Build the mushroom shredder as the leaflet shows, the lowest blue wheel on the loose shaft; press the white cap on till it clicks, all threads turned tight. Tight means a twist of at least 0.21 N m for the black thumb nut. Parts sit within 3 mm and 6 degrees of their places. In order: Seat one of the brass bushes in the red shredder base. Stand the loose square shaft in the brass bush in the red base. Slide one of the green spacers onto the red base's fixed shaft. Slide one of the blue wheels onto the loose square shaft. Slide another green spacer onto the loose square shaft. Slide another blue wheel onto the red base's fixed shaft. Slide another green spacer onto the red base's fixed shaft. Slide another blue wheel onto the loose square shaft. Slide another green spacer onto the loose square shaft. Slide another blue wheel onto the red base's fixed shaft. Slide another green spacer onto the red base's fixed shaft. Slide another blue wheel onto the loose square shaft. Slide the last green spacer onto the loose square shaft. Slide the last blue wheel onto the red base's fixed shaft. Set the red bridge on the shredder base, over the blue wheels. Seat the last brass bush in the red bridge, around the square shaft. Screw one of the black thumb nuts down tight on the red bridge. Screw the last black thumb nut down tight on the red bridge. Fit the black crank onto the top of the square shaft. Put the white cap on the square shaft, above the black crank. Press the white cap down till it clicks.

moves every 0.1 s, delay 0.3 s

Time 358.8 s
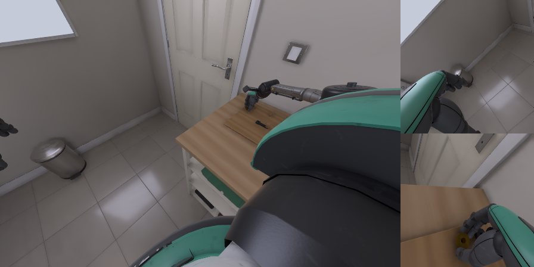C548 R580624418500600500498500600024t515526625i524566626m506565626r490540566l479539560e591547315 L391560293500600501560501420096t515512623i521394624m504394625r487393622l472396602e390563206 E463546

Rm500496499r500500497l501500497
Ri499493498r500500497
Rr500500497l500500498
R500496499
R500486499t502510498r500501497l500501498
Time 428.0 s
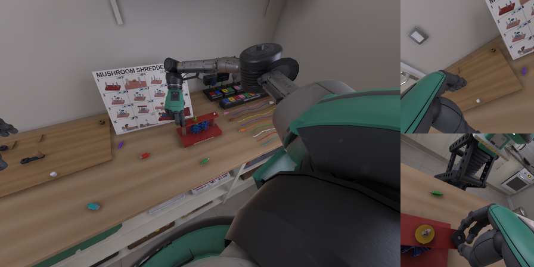C548 R482602358499600500504500400010t515533623i526564626m506553622r490543556l478541551e540533334 L391560293500600501560500420096t515512623i521394624m504394625r487393622l472396602e390563206 E463546

hold
Ri498476490
R508500500500499499500t511523490i497481493
R512500500500497498500t503508498i498494498e501497500
R515500500500494498500t499500500i499501500e501494500
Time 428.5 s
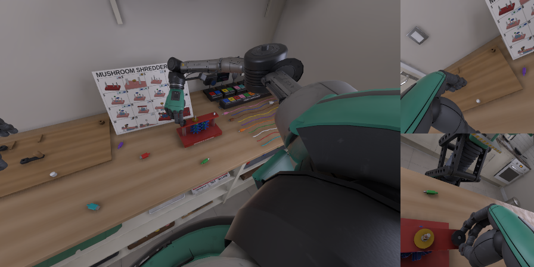C548 R482602358499600500494500400006t514534623i524563626m506546618r490543556l478541551e543533334 L391561293500600501560500420096t515512623i521394624m504394625r487393622l472396602e391563206 E463546

R513501499500492498500t501499500i500501500m500502500e499497500
R512502500501488498500t502500499i500501500m500504501
R511501500501472499500t503500499i500502500m501506502
R512501499501455499500t503496500i500505500m501514505r500499501l500499501
R511500498501448498500t503491501i500509499m502527508r500499502l501498503
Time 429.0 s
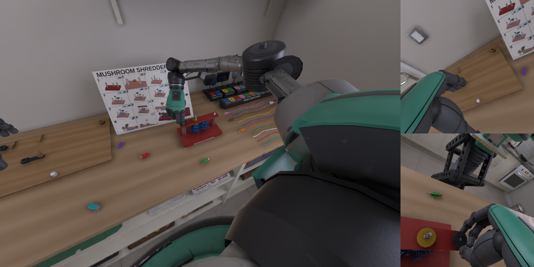C548 R483602358500600500504500400009t511530623i524566626m505544616r490543556l478541551e542532334 L391561293500600501560500420096t515512623i521394624m504394625r487393622l472396602e391563206 E463546

R511499498501446498500i500508499m502535511r500498506l500498505
R511499498500445498500t501495501m502541512r500499504
R513500499501446498500i500500499m501543511r500497504l500500502e501485500
R512502502501446499500i500497500m501538507r500498504l501500502
R505500501500445499500i500496501m500500501
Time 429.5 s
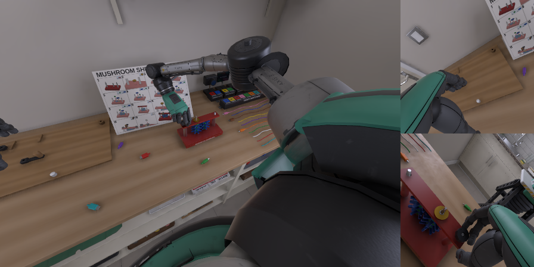C548 R484602357499600501578501437026t515522624i524576625m505552616r490541560l478539555e533530333 L391561293500600501560500420096t515512623i521394624m504394625r487393622l472396602e391563206 E463546

R501499500501446499500m500484500
R499499499501447499500t500502500i500498500m500482499r500501501l500500502
R500498500501447500500m500487498r500501501
R499498504501446500500m502487498r500501501l500500502
R497499508501445501500m503488497e540496497
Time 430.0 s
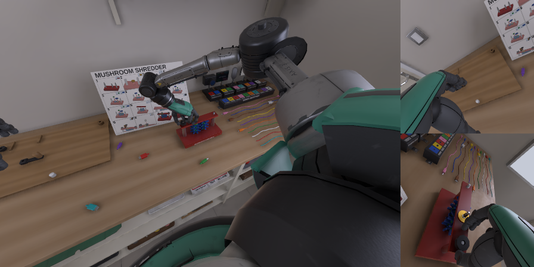C548 R487602356500600500594500533042t515521624i524573626m505583627r490539565l479539557e537522333 L391560293500600501560500420096t515512623i521394624m504394625r487393622l472396602e390563206 E463546

R499503505500450500500m501498500e545507496
R500500501500469500500m501502500e531510497
R501499499500489500500m501503501 Le500500500
Re503498499
hold
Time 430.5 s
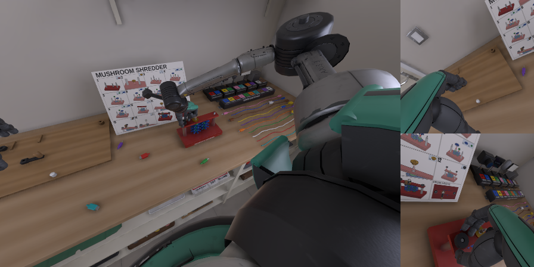C548 R486602357499600500528500596033t515522624i524572625m506570625r490540566l478539560e556520331 L391561293500600500560500420096t515512623i521394624m504394625r487393622l472396602e390563206 E463546

hold
R498498501500503500500t500502500i500497500m500497500
R497499500500509499500t499508500i500492500m500491500
R497499499500527499500t500503500i500496500m500497500
R497499499500545500500t500506499i500498499m500498499r500500499l501500499
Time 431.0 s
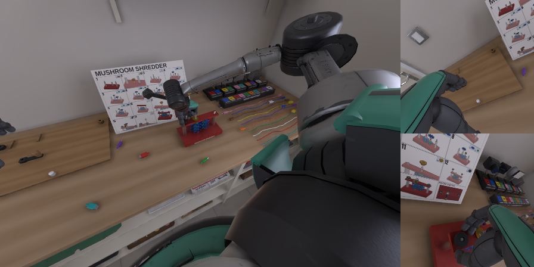C548 R486601357499600500525500597034t515522624i524572625m507572625r490540566l478539560e560520331 L391559293500600501560501420096t515512623i521394624m504394625r487393622l472396602e390562207 E463546

R496499499500553500500t501509498i499498499m499498498r500500497l501500497
R496500500500555500500t501511497i499496499m499496498
R497500500500555500500r500500497l501500497e466509499
R498500499499555500500i499494499m500495499r500500497l501500498e471505497
R498500499499555501500t504507499l500500498
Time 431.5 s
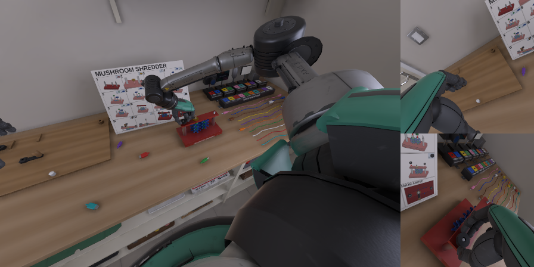C548 R485601357500600500580500560022t514529624i523567625m506566624r490540564l479539558e545522333 L391559293500600501560501420096t515512623i521394624m504394625r487393622l472396602e390562207 E463546

R498501500500554500500t503506499i499493498r500500497l500500498
R497501501500554500500l500500498
R497501501499554501500r500501497l500501498
R497501501499554501500e505508501
R498500502500554501500
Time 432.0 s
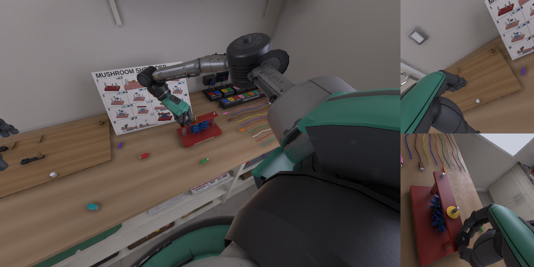C548 R484602358501600500592499461020t513531623i524567625m506565625r490540560l479539554e530529333 L391560293500600501560501420096t515512623i521394624m504394625r487393622l472396602e389563206 E463546

R499500504500555500500t505504499i498490498m500499500r499501498l500501499
R500500504500551500500t505504499m500498500
R501500503500532501500i499490498r500501499l500501499
R502500502500512501500t505504500r500502499l500501499
Rm500499500
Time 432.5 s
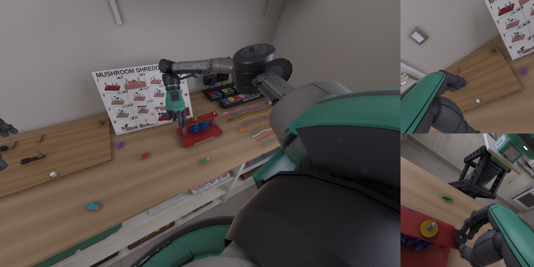C548 R483602358501600500515499401016t513533623i524567625m506561624r490541557l478541552e535533334 L391560293500600501560501420096t515512623i521394624m504394625r487393622l472396602e390563206 E463546

Rt505505500i499491498m500499500
R503500502t504504499i499493498
R507501501501496500500t501501500i499498500
R510502501502493500500t500499500i500501500m500501500
R509501501502492500500t501498500i500501500m500502500
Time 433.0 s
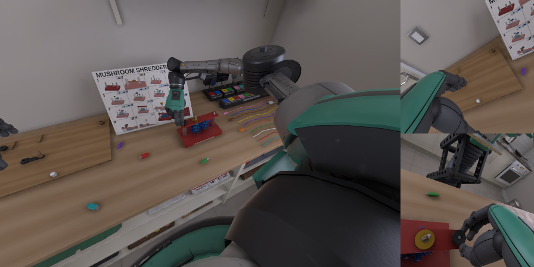C548 R483602358500600499496499400013t513534623i524566625m506559624r490543556l478542551e541534334 L391560293500600501560501420096t515512623i521394624m504394625r487393622l472396602e390563206 E463546

R507501501501488500500t503498500i500501499m500503500
R506501500501477500500t504498500i500501499m500504500
R504501500501465500500t503495500i500505500m500507500r500499501l500499501
R503500499501459499500t504491500i500506500m501510500r500498503l501498503
R502500499501459499500t505491500i500503500m501510501r500498507l501498506
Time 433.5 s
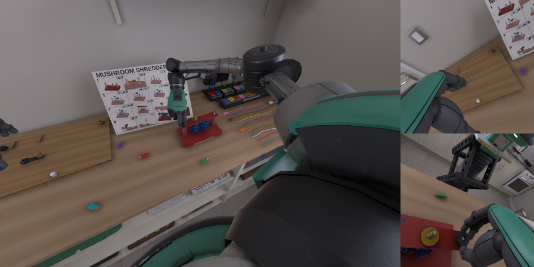C548 R485602358499600500512500401020t510530623i524568625m506563624r490543556l478542551e541534334 L391560293500600501560500420096t515512623i521394624m504394625r487393622l472396602e390563206 E463546

R501499499501459500500t502495501m500505501r500498506l500500504
R501499499500462500500m500501501r500500502l500499502e492490499
R500499499500476499500r500500502l500500502
Rm500499500r500500502
Rr500499503
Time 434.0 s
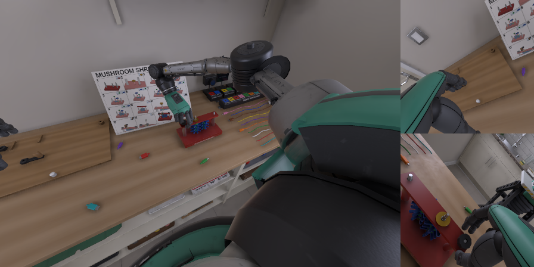C548 R486602358499600500576501435038t515520624i524573625m506574625r490540562l478540556e533532333 L391560293500600501560500420096t515512623i521394624m504394625r487393622l472396602e390563206 E463546

Rr500500502l501500502
Rt500503500i500498500m500498500r500500502l501499502
R499500499t500509500i500493500m500492500
R498500498t500513500i500489500m500489500
Rt500512500i500489500m500488500
Rt500501499i500497500m500498500
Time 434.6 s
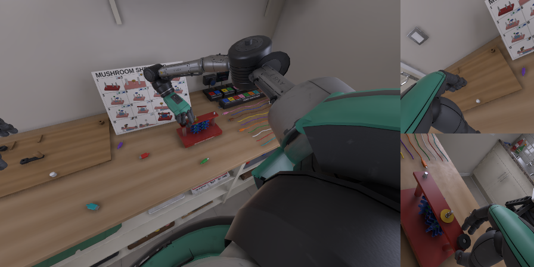C548 R485602358500600500584500446035t515522625i524572625m506572625r490540566l479539559e532530333 L391560293500600501560501420096t515512623i521394624m504394625r487393622l472396602e390563206 E463546

Rt501515495i498496498m500497498r500500498l500500499
Rt502529488i497489495m499491494r500500497l500500497
Rt504538482i497484493m499486492r500500497l501500497
R500499499t503536484r500500497
Rt503536483i498481493m500485493r500500497l501501497
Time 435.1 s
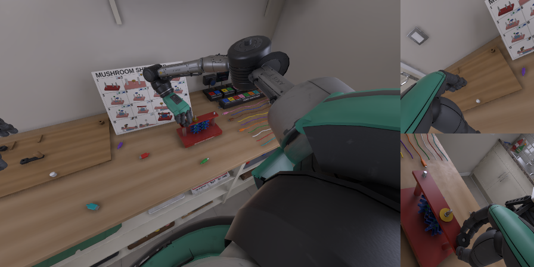C548 R485602357500600500584500446020t516528625i524565625m506563625r490540565l479539559e531530333 L391560293500600501560501420096t515512623i521394624m504394625r487393622l472396602e390563206 E463546

R501498498500505500500r500500497
R501498497500510500500m500485494r500500497l500500498
R501498497500513500500r500500497l500500498
R501498498500513500500
R500498497499513500500
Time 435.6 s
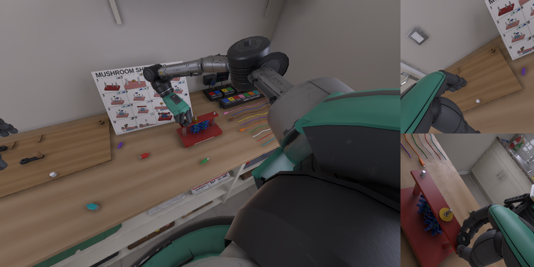C548 R485602357500600500581500442018t516530624i525564625m506562624r490540560l479540554e531530333 L391560293500600501560500420096t515512623i521394624m504394625r487393622l472396602e390563206 E463546

R500498497499513500500t507536483i496483494m499484492r500501498l500501499
R500498497500513500500
R500498497500513500500
R499498497500513500500t511537483r499501499l500501499
R499498498500512500500
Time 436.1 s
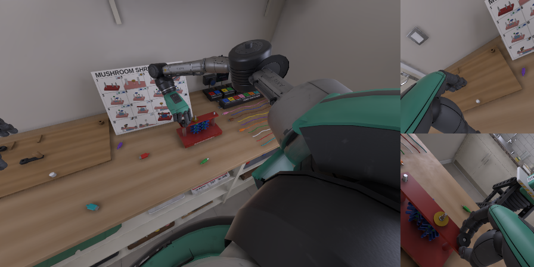C548 R485602357500600500565500424018t511530624i525563624m507563625r491540557l479540552e532532333 L391560293500600500560500420096t515512623i521394624m504394625r487393622l472396602e390563206 E463546

R500498499500509500500
R501498499500507501500t512537483i496482493m498487494r500502499
R501498499500506501500
R501498499500505500500
R501498499500505500500
